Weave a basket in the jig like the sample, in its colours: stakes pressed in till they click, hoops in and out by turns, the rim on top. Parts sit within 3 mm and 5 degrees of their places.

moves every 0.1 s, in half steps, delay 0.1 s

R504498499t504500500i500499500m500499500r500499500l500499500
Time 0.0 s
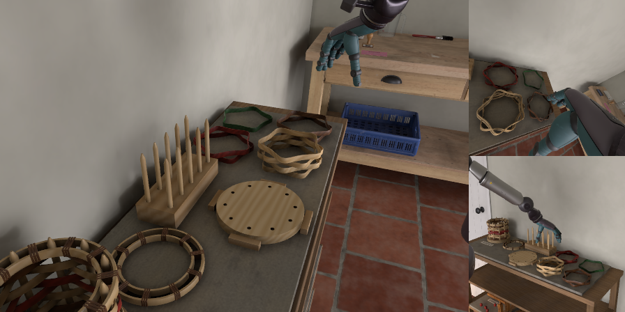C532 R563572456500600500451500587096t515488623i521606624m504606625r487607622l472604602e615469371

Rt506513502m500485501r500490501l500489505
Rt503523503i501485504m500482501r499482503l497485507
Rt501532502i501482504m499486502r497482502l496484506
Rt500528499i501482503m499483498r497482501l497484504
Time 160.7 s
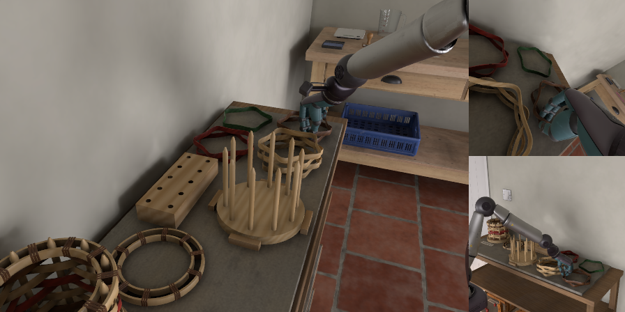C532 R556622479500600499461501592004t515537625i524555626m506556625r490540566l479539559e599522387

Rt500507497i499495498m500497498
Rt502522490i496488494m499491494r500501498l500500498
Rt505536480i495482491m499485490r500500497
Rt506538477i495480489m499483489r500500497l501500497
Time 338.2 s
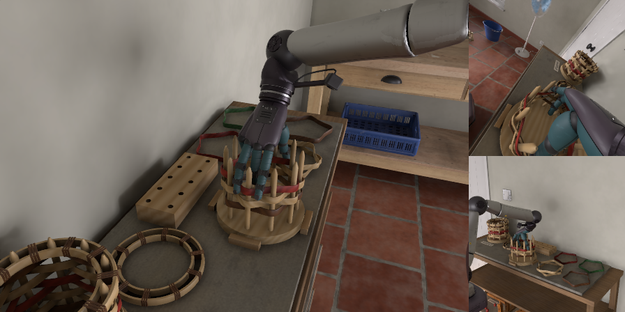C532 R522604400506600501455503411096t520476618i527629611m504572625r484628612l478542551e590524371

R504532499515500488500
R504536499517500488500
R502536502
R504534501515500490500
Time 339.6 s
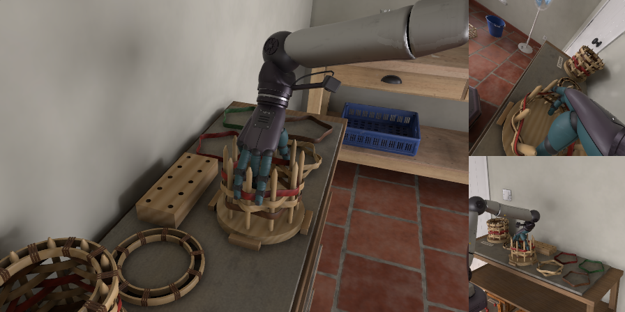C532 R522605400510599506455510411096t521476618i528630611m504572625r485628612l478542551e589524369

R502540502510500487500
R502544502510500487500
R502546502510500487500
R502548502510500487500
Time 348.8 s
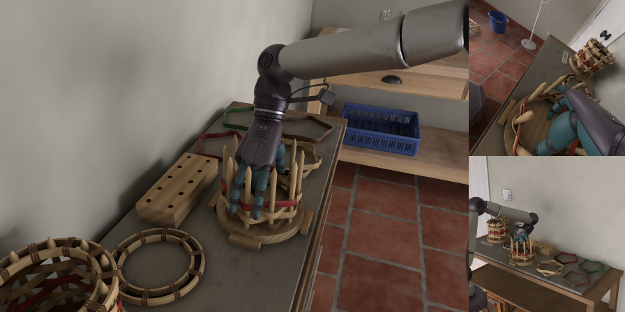C532 R522612399514598510456516412096t516484622i528634607m504560626r480636606l478542551e587526367

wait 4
R502500502
R502498502
R502496502
hold
R502496502
hold
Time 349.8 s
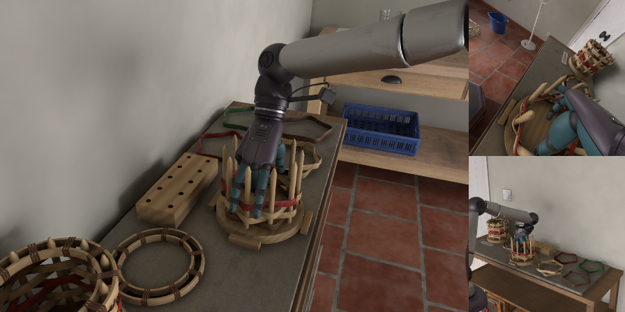C532 R523611399513599510456515412096t514485622i528634607m504560626r480636606l478542551e588526368

hold
Rt499501500
hold
Rt499501500
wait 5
R502500502
hold
hold
R502498502
R502496502
R502492502
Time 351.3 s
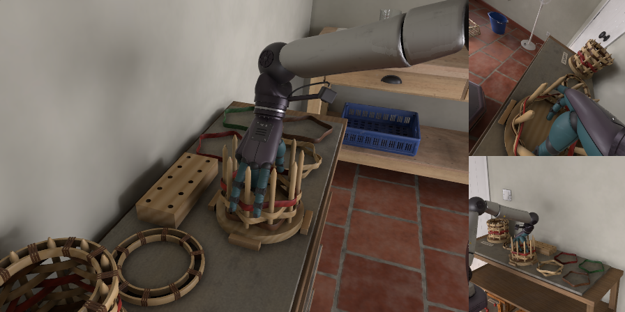C532 R523611399513599510456515412096t513486622i528634607m504560626r480636606l478542551e588525368

R502488500
Ri499501500r501501500
Ri498501499r502501499
R502498502i498501499r503501499
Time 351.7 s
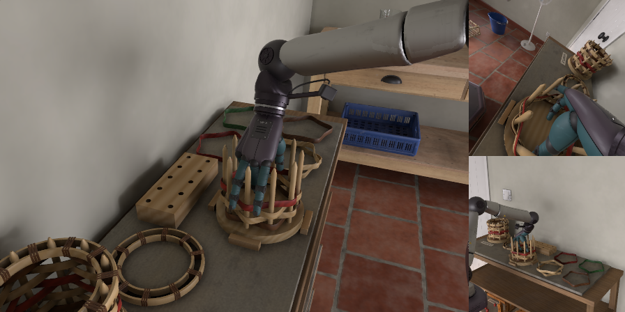C532 R522609399513599510456515412096t512487622i527635606m504560626r480636606l478542551e588525368

Ri499503498
Ri500504496
Ri500502498
R502488500498500502500
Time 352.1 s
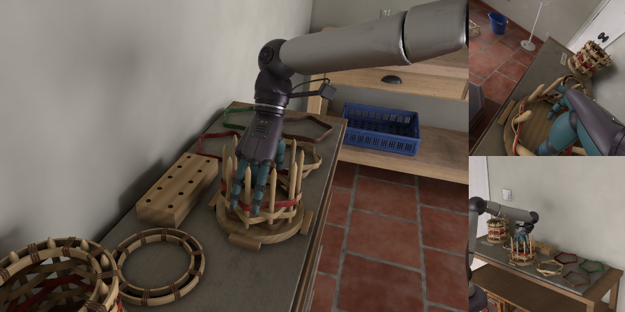C532 R522609399513599510456515412096t512487622i526636605m504560626r483637605l478542551e588525368

R504468501493500505500i500499501
R504446501489502510500
R504432503487502512500e523486507
R502418502488502514500
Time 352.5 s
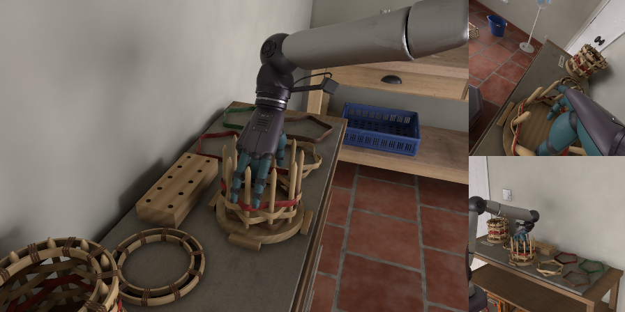C532 R522605399511599507455511411096t512487622i526636605m504560626r483637605l478542551e590524369

R502406502492500513500
R504402501494500513500
R506412501495500511500
R504436501
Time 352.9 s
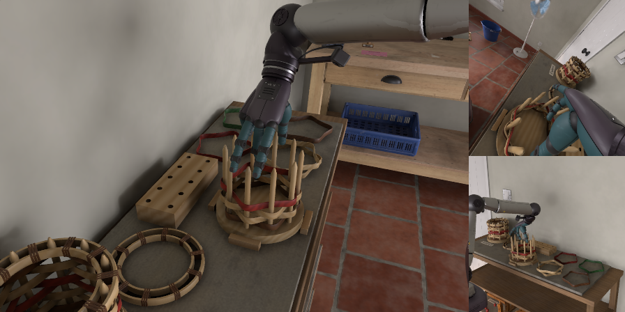C532 R522590399503600501454502411096t512487622i526636605m504560626r483637605l478542551e596520370

R502464502
hold
hold
hold
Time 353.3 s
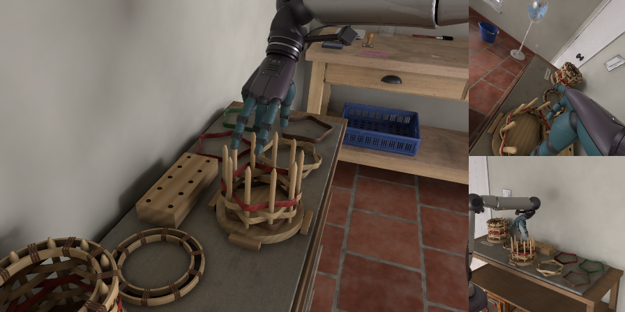C532 R522582399500600500454500411096t512487622i526636605m504560626r483637605l478542551e599519370

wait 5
Rt501503501i499485511m500511499r502450516l500499504
Rt502505502i499477516m501521500r505410493
Rt502499500i499484511m501537500r506415470l500499505
Rt502498500i499487507m502530501r507456455l500499504
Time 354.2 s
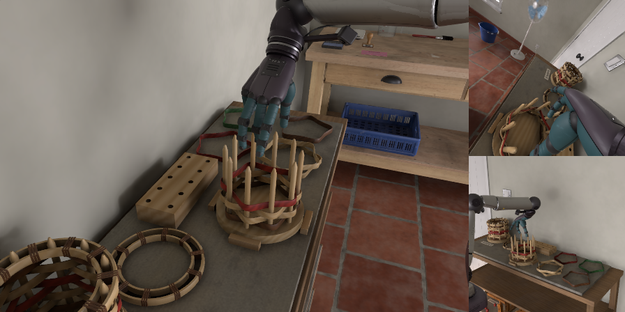C532 R522582399500600500454500411092t513489623i525623615m504570625r483583620l479541554e599519370

Ri499491504m501520500r503488470l500499504
Ri499492504m501512499r500498485
Ri500495502r500499493
Rr500500495
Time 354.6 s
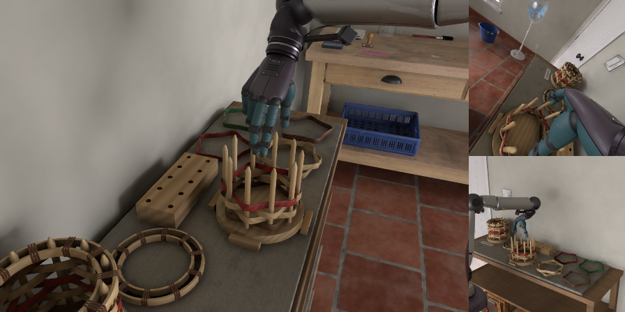C532 R522582399500600500454500411096t515487623i524609623m506602626r490539572l479539559e599519370

Rr500501496
R501498510500502500500t500512502i500484502m500488500r500501497
R495498527500506500500i500483501
R491500540500516500500t500514501i500486501m500488500
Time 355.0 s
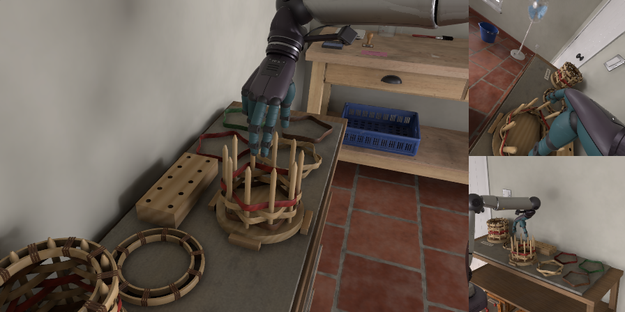C532 R522582399500600500454500411096t515489623i524602625m506603625r490540567l478539559e599519370

R490500544500530502500i500489500m500488500e492504503
R492500543500542502500i500488500m500488500e499498496
R492498547500548502500t500504499i500489500m500488500
R491498552500548500500t500509500i500488500m500488500
